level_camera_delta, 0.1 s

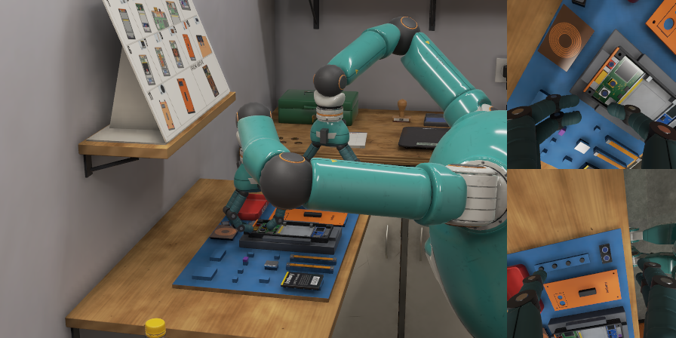R 161 621 1844, 0 100 0, 91 0 -40, 126, tips 0 -75 146, 12 74 147, -12 74 147. L -7 653 1633, 1 100 0, 94 -1 35, 35, tips 0 30 136, 12 -24 133, -12 -20 131. Base. Camera 1602, -1 30 95, 100 2 0

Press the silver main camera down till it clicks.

R501500500500500500500t500500500i500500500m500500500 L512494454499529499496t500495495i500502497m500499500 B500500500
